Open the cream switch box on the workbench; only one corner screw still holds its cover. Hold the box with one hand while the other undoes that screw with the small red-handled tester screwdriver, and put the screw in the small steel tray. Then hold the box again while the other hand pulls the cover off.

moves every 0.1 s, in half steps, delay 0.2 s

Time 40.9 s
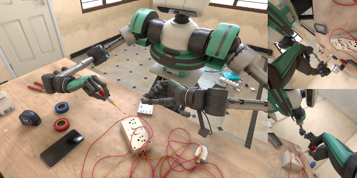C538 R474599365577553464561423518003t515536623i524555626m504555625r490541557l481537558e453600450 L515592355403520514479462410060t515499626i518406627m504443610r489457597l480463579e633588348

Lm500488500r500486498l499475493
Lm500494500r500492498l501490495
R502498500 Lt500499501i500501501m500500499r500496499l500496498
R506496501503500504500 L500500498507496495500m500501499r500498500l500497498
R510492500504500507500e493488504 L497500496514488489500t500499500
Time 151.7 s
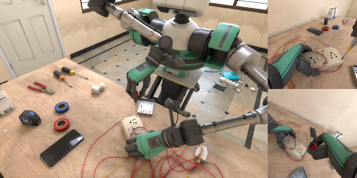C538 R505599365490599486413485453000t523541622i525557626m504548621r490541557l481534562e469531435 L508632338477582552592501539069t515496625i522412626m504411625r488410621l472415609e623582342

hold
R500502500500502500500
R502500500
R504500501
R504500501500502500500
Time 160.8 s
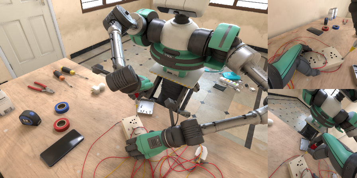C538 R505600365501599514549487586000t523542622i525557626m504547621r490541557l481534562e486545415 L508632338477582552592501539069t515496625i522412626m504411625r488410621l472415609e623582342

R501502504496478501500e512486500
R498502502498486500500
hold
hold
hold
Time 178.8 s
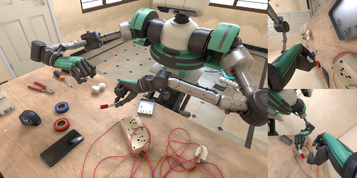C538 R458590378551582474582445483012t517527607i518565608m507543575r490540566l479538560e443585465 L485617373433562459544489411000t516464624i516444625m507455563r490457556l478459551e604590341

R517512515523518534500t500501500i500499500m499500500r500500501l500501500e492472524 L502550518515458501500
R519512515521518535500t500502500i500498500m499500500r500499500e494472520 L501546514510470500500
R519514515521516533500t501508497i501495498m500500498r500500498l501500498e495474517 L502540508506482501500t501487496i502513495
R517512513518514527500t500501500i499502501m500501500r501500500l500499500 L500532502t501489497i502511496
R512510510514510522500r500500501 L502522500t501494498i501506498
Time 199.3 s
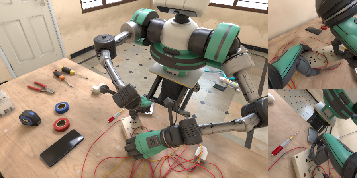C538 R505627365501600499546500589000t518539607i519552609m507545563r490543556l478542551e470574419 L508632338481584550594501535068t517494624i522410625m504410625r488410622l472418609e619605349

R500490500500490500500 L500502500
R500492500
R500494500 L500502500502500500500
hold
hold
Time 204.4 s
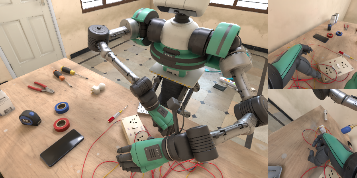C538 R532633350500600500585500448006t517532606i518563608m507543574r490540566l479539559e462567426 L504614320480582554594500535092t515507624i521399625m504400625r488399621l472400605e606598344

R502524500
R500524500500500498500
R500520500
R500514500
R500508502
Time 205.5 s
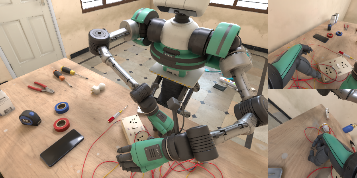C538 R533639349501600499585499448002t517534607i518560608m507543574r490540566l479539559e463571426 L504614320480582554594500535092t515507624i521399625m504400625r488399621l472400605e606598344

Rt500502500
Ri500496501
Rt500502500i500496500
Rt500503500i500496500
Rt500504500i500496500
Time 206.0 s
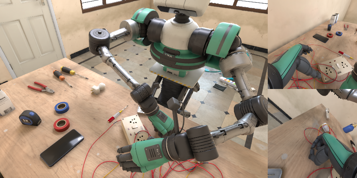C538 R533639349501600500585500448000t517537607i519555608m507543574r490540566l479539559e463571425 L504614320480582554594500535092t515507624i521399625m504400625r488399621l472400605e606598344

Rt500504500i500496500
Rt500501499i500498499m500500499r500500499
Rt501504497i501496497m500500497r500500497l500500498
hold
Rm500500497r500500497l501500497
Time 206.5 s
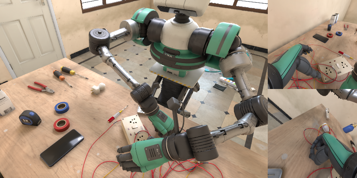C538 R533639349501600500585500448000t517539607i519553608m507543574r490540566l479539559e463571425 L504614320480582554594500535092t515507624i521399625m504400625r488399621l472400605e606598344

Rm500500497r500500497
Rm500500497r500500497l501501498
Rm500500497r500500497l500500498
hold
Rm500500497r500501498l500501498
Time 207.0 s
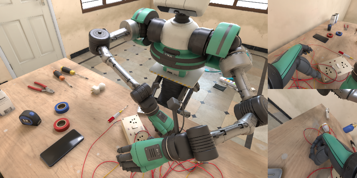C538 R533639349500600500585500448000t517539606i519553607m507544568r490540561l479540555e463571425 L504614320480582554594500535092t515507624i521399625m504400625r488399621l472400605e606598344

R498502502
R498496502
R498490500m500501499r500501499
R498484500
R500480500
R500478500
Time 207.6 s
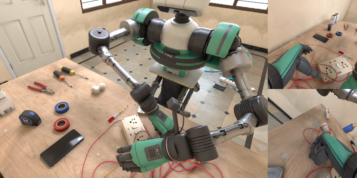C538 R532638350500600501585500448000t518539606i519552607m507544565r490541558l479541553e463570425 L504614320480582554594500535092t515507624i521399625m504400625r488399621l472400605e606598344

R500480500e500482500
R500480502e498482502
R500484502
hold
hold
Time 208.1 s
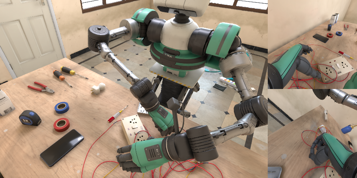C538 R532633350500600500585500448000t518539606i519553607m507545565r490542558l479541553e462567426 L504614320480582554594500535092t515507624i521399625m504400625r488399621l472400605e606598344

hold
R499494504 Lt500505499i500495499m500494500r500495500l500496498
R496486511
R494480522500504500500
R490478531500510500500
R485480540500516500500 L500500508
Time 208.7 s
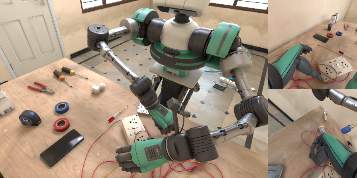C538 R532631351500600500585500448000t518539606i519553607m507545565r490542558l479541553e462566427 L504614320480582554594500535096t515511623i521395624m504395626r488395622l472397603e606598344

R482482544500522500500 L502502518
R481490549500530500500e479444541 L504504532
R481498551502534500500 L507504544
R481502551502536500500 L508508553
R481502551502538500500 L510512559
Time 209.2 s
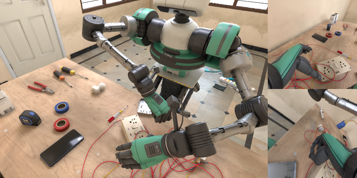C538 R528627362500600500573500432000t518539606i519553607m507545565r490542558l479541553e455553438 L505615325480582554594500535096t515511623i521394624m504394625r488394622l472396602e610599345

R481500551502538500500 L508520553
R481502551502538500500e489474537 L507528546
R481502549502538502500 L504538530
R481504547502538502500 L502542518
R482506542500534500500 L502542510
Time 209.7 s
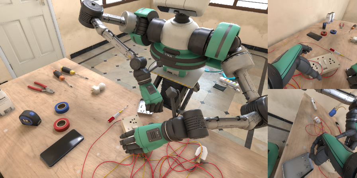C538 R523627374501600500550500413000t518539606i519553607m507545565r490542558l479541553e452546446 L507619337480582553594500535096t515511623i521394624m504394625r488394622l472396602e616602347

R485512540500528500500 L502540508
R488520533500520500500 L501534504
R491528526500512500500 L500524500
R493532518e494518501 L500518500
R496532513 L500510500
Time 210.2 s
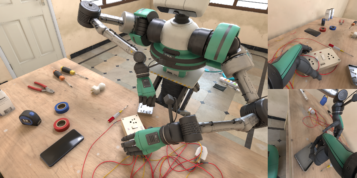C538 R519631385501600500523499403000t518539606i519553607m507545565r490542558l479541553e447551454 L507630340480582554594500535096t515511623i521394624m504394625r488394622l472396602e618606350

R499524506 L500504500
R499518504
R500510500
R500508500
hold
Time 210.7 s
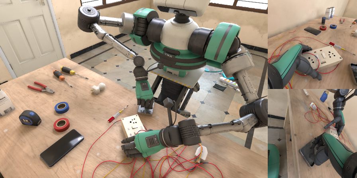C538 R518637387500600500522500402000t518539606i519553607m507545565r490542558l479541553e446554454 L507632340480582554594500535096t515511623i521394624m504394625r488394622l472396602e618606350

hold
hold
Rt500502499i500498499
R500500500t500501500i500499500
Rt500499500i500501500
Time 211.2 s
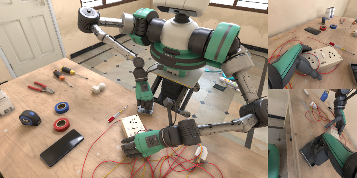C538 R518638387500600500522500402000t518539606i519553607m507545565r490542558l479541553e446555453 L507632340480582554594500535096t515511623i521394624m504394625r488394622l472396602e618606350

Rt500498500i500502500
Rt500497500i500504500
Rt500493500i499508500m500499505r500500503l500498502
R500494500t500495500m500499507r500500504l501498503
R500486500m499499507r500499503l501498503
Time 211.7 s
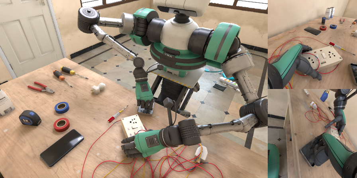C538 R518638387500600500522500402000t518536606i519557607m507544566r490541559l479540553e446555453 L507632340480582554594500535096t515511623i521394624m504394625r488394622l472396602e618606350

R500476500r500500502l500500504
R500468502m500500502r500500502
R500460500m500501502l500500503
R498458500r500500502
R500472500m500500501
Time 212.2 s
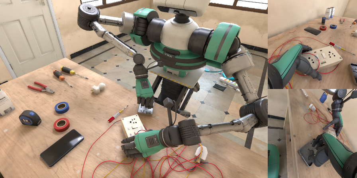C538 R518633387501600500522500402005t518533606i518562608m506543573r490541563l479539558e446552455 L507632340480582554594500535096t515511623i521394624m504394625r488394622l472396602e618606350

Rr500500502
Rr500499501
hold
R500498500500502500500t500497500i499503500 Lt500498501i500507502m500502500r500503500l500502501
R498494498500506498500t500491500i499508500 Lt500493501i500512501m500508500r500509500l500506503
R495488493499512496500t499487501i498513500e501492504 Lt500488501i500514501m500512500r500512500l501508504
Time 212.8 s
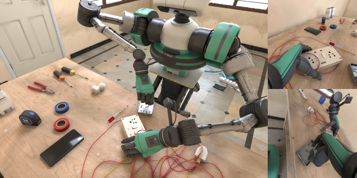C538 R518628387501600500522500402005t518532606i518562608m506543574r490540566l479539560e447548457 L507632340480582554594500535096t515511623i521395624m504394625r488394622l472396603e618606350

R491478487497520494500t498485504i498516504 Lt500487501i500510500m500512500r500512500
R488470482496530493500t496484511i498517512 Lt500495502i500497500m500512500r500512500l500506503
R485466474494540489500t498485515i499517516 Lt500495502i500504501m500501500r500501500l500505502
R482468469493546487500t501483513i500513512 Lt501476501i499515500m500505499r500504500l500505502
R479472463491548485500t503482506i500511505e502502491 Lt502453498i499526499m501510499r500506500l500501500
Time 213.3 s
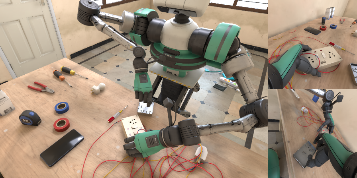C538 R516624385505600498508497400033t515514612i515582614m506543574r490540566l479539560e447547458 L507632340480582554594500535079t515502626i521407626m504408626r488408622l472405607e618607350

R478478461491550485500t501488501i500510500e503500485 Lt502449494i499527498m501513499l500502501
R478482460493550485500t499494499e504506479 Lt502454492i499528498m501513499r501507500l501504501
R478486460493550485500e509506472 Lt501455491i500528497
R476490460493550485500e510508469 Li500528497l501502501
R478492460491550485500e513508465 Lt501455491m500514498l501506502
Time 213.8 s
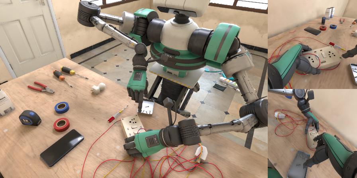C538 R511617375514598486464492407066t516491624i515603625m506543574r490540566l479539560e447548455 L507632340480582553594500535069t517494627i521409626m504409625r487409622l472407608e618607350

R478498460491550485500e513510463 Lt502454490i499529496r500507500
R478502460491550485500e517514460 Lm500514498l501505502
R480508461493550485500e515516460 Lt501453490m501515498r500507500
R480508461493548487500e517516460 Li500529496l501503501
R483506465494542489500e517514464 Lt501452489i500529496m501515498r501507500
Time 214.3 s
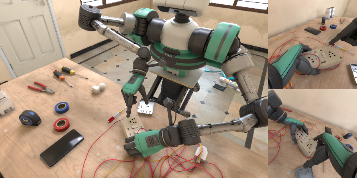C538 R505616364518594471426494433068t515491624i515603624m506543574r490540566l479539560e450551446 L507632340480582553594500535069t517495626i521411625m503410625r487410621l471409609e618606350

R486506472494534491500e515516471
R490506482495526493500e510510480 Li499530496m500516498
R491504487497518494500 Le502496498
Lt501451489
Li500531496m501516498
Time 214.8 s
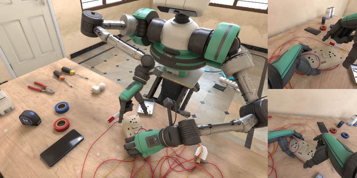C538 R501618356516590460407500462068t515491624i515603624m506543574r490540566l479539560e454555438 L507632340480582553594500535069t518495625i521411625m504411625r487410622l471409609e618607350

hold
hold
R502506498500502500500t500505501i500497501
R505512493502502498500t500507502i500495502
R506520489503504495500t500522503i501480504m500500498r500500498l500501498
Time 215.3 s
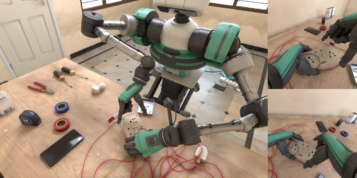C538 R500618355515590459406501466068t515491624i515603624m506543574r490540566l479539560e455555437 L507632340480582553594500535069t518495625i521411625m504411625r487411622l471409609e619606350

R507524486503504495500t500501500i500497500m500501500r500500501l500501500
R508526488503504495500t500512501i500489502m500500499r500500499l500500499
R504524491t500490498i500509498m500500501r500500501l500500501
R503518495t500503500i500496500m500500499r499500500l501500500
R502512500t500498500i500500499m500500498r499501498l500500499
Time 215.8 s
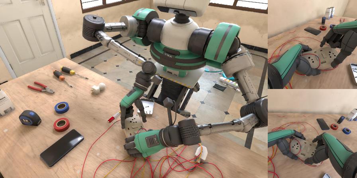C538 R502623352517590461405504469049t515503626i515591627m506544574r491540565l479539559e456558434 L507632340480582553594500535069t518495625i521411625m504411625r487411622l471409609e619606350

Rt500503500i500497500m500500497r500500497l500500498
Rt500492498i500508498m500500502r500500501l500500501
Ri500509498
hold
Rt500501500i500497500r500500501
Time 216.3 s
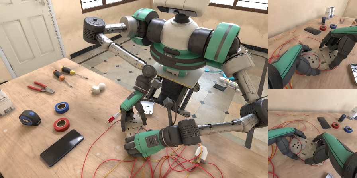C538 R502626351517590461405505469055t515499625i515596626m506544573r490540564l479539559e457560433 L507632340480582553594500535069t517495625i521412625m504411625r488411622l472409609e619606350

Rt500508500i500489499
R500498500t500511495i500486492
Rt500511489i500487486
R500498500t501511488i500496500
Rt501522498i501482505m500500498r500500499l500500499 L502502498500500500500
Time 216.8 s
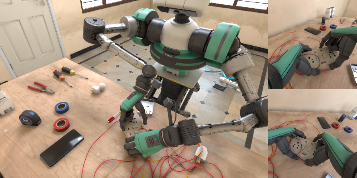C538 R502626351517590461405505469048t515503624i515590623m506544574r490540566l479539560e457560433 L507632340480582553594500535069t517496625i521412625m504411625r488411622l472409609e619606350

Rt501530505i503462501m500500497r500500497l500500497 L502502498
Rt503541499i506447487m500500497l501500497 Lt499451488r500507500
Rt504546493i506449486m500500497r500500497
Rt506550487i508454483m500500497r500500497l501501498
Rt506550485m500500497l501500498 Lt501450488i499531495m500517497
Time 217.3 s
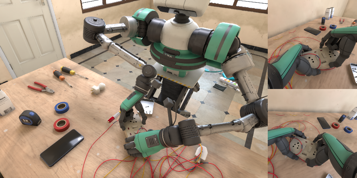C538 R502625351517590461405505469046t514505623i512588623m506544572r490540563l479539557e457560433 L507632340480582554594500535069t518495625i521412625m504411625r487411622l472410609e618606350

Rt505547485m500500497r500500497l500500498
Rt505543487i496449484m500500497l500500498 L500500502
R502500502m500500497r500501497l500500498
R502498502 L498500500
R502496502t506540486i502454486m500500497r500501498l500501498 L498502498
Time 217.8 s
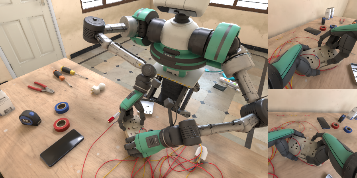C538 R502625351518590460405505469038t516513623i520588620m506544566r490540559l479540554e457560433 L507632340479582553594501535069t516496625i521413625m504412625r487412622l472409609e619606350

R502494502 L500504498
R500490502 Lt502448487i499532495m501518497
R500488500t506541486i504456487m500501499r499501499l500501499 L502506500
R500486500
R500486498
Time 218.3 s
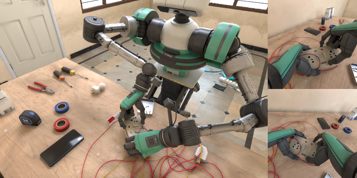C538 R502623351517590461405505469038t517512623i516587619m506544563r490541557l478541551e457559433 L507632340479582553594501534068t518496625i521413625m504412625r487412622l472410609e619606350

R498486498t504543486i507458489r500502499
R498488498
R498492500
Re502492500
hold
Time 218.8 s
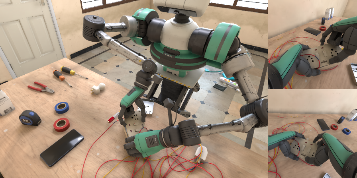C538 R502620351518590461405505469039t518511623i516585620m506545562r490543556l478542551e457558434 L507632340479582553594501535068t518496625i521413625m504412625r488412622l472410609e619606350

hold
R500500500500500498500
R498504500499498496500
R496508501499498494500
R496510503498496490500
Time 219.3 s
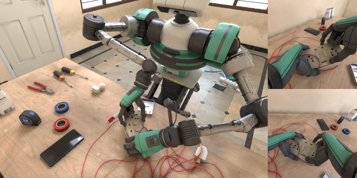C538 R502620351519590461405506469039t518511623i516585620m506545562r490543555l478542551e456558434 L507632340479582553594501535068t518496625i521413625m504412625r488412622l472410609e619606350

R496514503500496488500
R495516505499496486500t503543486
R495516505499496486500
R497514505500494488500
R498512502500496492500
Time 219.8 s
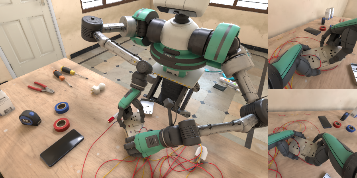C538 R501623352527588460407514467039t518511624i516585620m506545562r490543555l478542551e453560438 L507632340479582553594501535068t518496624i521413625m504412625r488412622l472410609e619606350

R498508500499498494500t501543486
hold
hold
hold
Rt500523496i501477497
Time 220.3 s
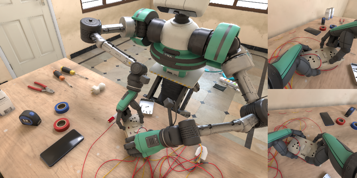C538 R501626352534585460409520464039t519511623i516585620m506545562r490543555l478542551e451563441 L507632340479582553594501535068t518496624i521413625m504412625r488412622l472410609e619606350

Rt501500500i500499500
Rt502499501i500501502
Rt502499501i501502504
Rt501498501i501502505
Rt498497500i500502503
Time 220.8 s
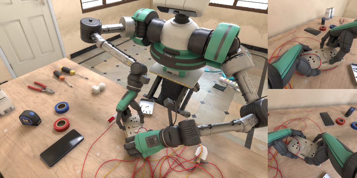C538 R501625352534585460409520464042t521509624i516587622m506545562r490543555l478542551e451563441 L507632340479582553594501535068t518496624i521413625m504412625r488412622l472410609e619606350

Rt496490501i499509502m500499504r500498504l500499503
R500500500t496489500i499511500m500499506
Rt497492500i499507500m500500507r500498507l501498506
Rt498496499i499501499m500500506r500500504
Rm500500505r500500504l500500503
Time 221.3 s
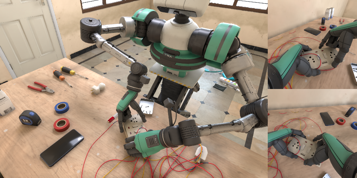C538 R501626353534585461409520464058t517498625i516599626m506544567r490541559l478541554e451563441 L507632340479582553594501535068t518496624i521413625m504412625r488412622l472410609e619606350

Ri500499500m500500504l500500502
R502500498m500500502r500500502
Rt500499500
R506500497r500499501l501500501
R505500495499502504500r500499501
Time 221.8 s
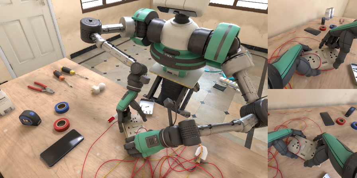C538 R501626352534585460409520464061t515496624i515599625m506544574r490541565l478539558e451563441 L507632340479582553594501535068t518496624i521413625m504412625r488412622l472410609e619606350

R507500495498504509500
R507500496497504515500e518488476
R508500498496506519500e519486474
R506498499494508522500e523486471
R504500499495508515500
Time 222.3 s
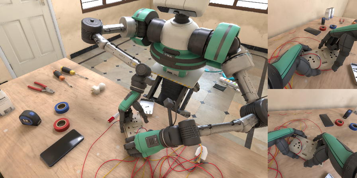C538 R502626351526587458407512466061t515495624i515599625m506544574r490540566l479539559e453562438 L507632340479582553594501535068t518496624i521413625m504412625r488412622l472410609e619606350

R502500500498504509500
hold
R500500500
hold
R500502500500502498500t500506500i500494500
R502504502495506497500t500510499i500489496
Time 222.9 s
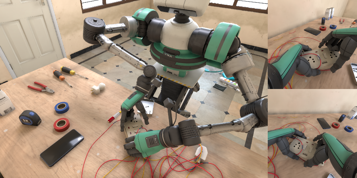C538 R502626351516588455405502470061t515495624i515599625m506544574r490540566l479539559e457560433 L507632340479582553594501535068t518496624i521413625m504412625r488412622l472410609e619606350

R502506502495508497500t500512493i500489492
Rt500512486i500491490
Rt501513493i500494502
Rt500514504i501483505m500500498r500500498l500500498
Rt499516508i502470502m500500497r500500497
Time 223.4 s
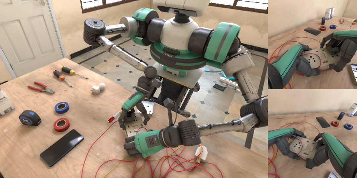C538 R503627351516587452404503473046t517507616i515592617m506544574r490540566l479539559e457562432 L507632340479582553594501535068t519496624i521412625m504412625r488412622l472410609e619606350

Rt500520505i502468498m500500497r500500497l501500497
R500498500t502525500i502472493m500500497r500500497
R502496500500500500500t503529495m500500497r500500497l501501498
R502492500498500500500i503475494m500500497r500500497l500500498
R500486500496500499500
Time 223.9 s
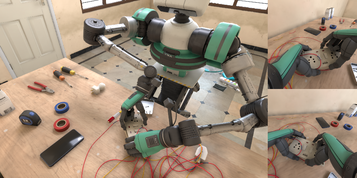C538 R502626352516587452404503473047t515503624i515587622m506544570r490540562l479539556e457562433 L507632340479582553594501535068t518496624i521413625m504412625r488412622l472410609e619606350

R498482500496500499500m500500497r500501497l500500498
R498480500493500497500
R498480502491502498500t501526496m500500497r500501498l500501498
R497482507489502498500
R497486507491500498500m500501498r500501498
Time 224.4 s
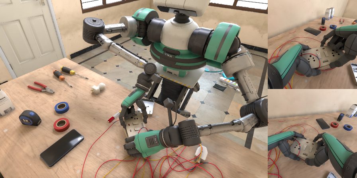C538 R503622352517584448404503473046t516505623i515589621m506544565r490541558l479540553e455561435 L507632340479582553594501535068t518496624i521413625m504412625r488412622l472410609e619606350

hold
Rr499501499l500501499
R498494500
hold
R498496502
